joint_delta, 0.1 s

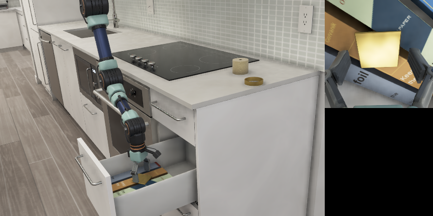R joints -7 15 55 1 -68 -39, 398 53 543, 2 2 -100, 71 -70 0, 88. Torso joints 208. Base. Camera 1676 -208 1347, -90 27 -36, 31 95 -7

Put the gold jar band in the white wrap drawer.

R503481594502427495500
